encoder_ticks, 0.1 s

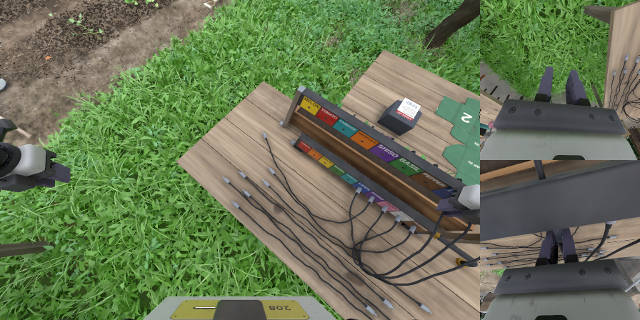R joints 105 111 -114 113 81 -83 45, 267 -608 221, 1 -1 -100, -66 -75 0, 12. L joints 106 94 -99 128 93 -96 55, 330 451 333, 0 0 -100, 34 -94 0, 25. Torso joints 417. Base. Head 0 69. Camera 216 0 740, 36 0 -93, 0 -100 0
3246,3310,756,3331,2965,1105,2560,12,3254,3116,917,3510,3111,958,2672,25,417,0,0,2048,2048,2831

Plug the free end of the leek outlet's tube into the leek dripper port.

3247,3290,755,3302,2972,1111,2550,0,3254,3116,917,3510,3111,959,2672,25,417,0,0,2048,2048,2830
